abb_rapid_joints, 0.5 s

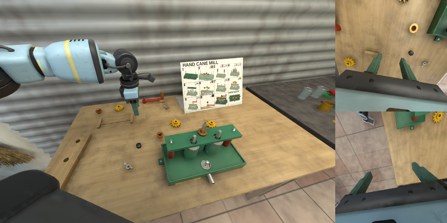R joints 2 135 38 93 129 -89 88, 490 -349 308, -1 -1 -100, 86 51 -1, 110. L joints 144 46 -114 95 -74 82 -18, 545 278 145, 1 0 -100, -89 -47 0, 50. Torso joints 366. Base. Head 17 41. Camera 209 25 475, 72 22 -66, 29 -96 0
T_ROB_R: MoveAbsJ [1.6,135.2,38.3,93.0,128.6,-89.3,87.8], vmax, fine, tool0;
T_ROB_R: g_MoveTo 110.0;
T_ROB_L: MoveAbsJ [143.7,45.9,-114.1,95.0,-74.4,81.9,-17.7], vmax, fine, tool0;
T_ROB_L: g_MoveTo 50.0;
Set_torso [366.0];
Set_base [0.0,0.0,0.0];
Set_head [17.1,41.2];

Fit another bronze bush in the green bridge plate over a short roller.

T_ROB_R: MoveAbsJ [1.6,135.2,38.3,92.9,128.6,-89.4,87.8], vmax, fine, tool0;
T_ROB_L: MoveAbsJ [139.3,55.7,-116.5,83.1,-78.2,80.9,-38.2], vmax, fine, tool0;
Set_base [0.0,0.1,0.0];
